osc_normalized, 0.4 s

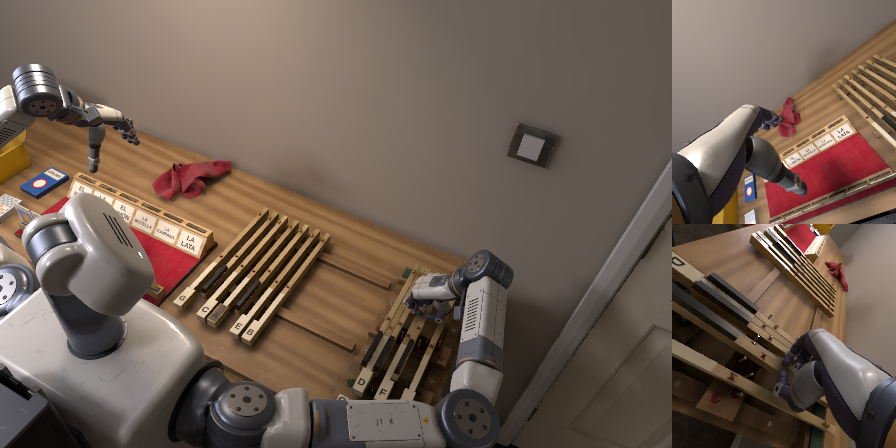R 558 -366 63, 2 -5 -100, 1 100 -5, 1, tips 18 35 107, 18 58 107, 6 44 69, -10 41 61, -22 40 55. L 420 343 330, 0 0 -100, -100 0 0, 96, tips 15 12 123, 21 -106 124, 4 -106 125, -13 -107 122, -28 -104 102. Base. Camera -186 -459 1031, 65 29 -70, 46 -89 6

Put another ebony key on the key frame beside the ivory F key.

[0.005, 0.001, -0.036, 0.007, 0.019, 0.000, 0.99, 0.000, 0.000, 0.000, 0.000, 0.000, 0.000, 0.000, 0.000, 0.000, 0.000, 0.000, 0.000, 0.000, 0.000, 0.000, 0.000, 0.000, 0.000, 0.000, 0.000, 0.000, -1.00, 0.000, 0.000, 0.000, 0.000, 0.000, 0.000, 0.000, 0.000, 0.000, 0.000, 0.000, 0.000, 0.000, 0.000, 0.000, 0.000, 0.000, 0.000]
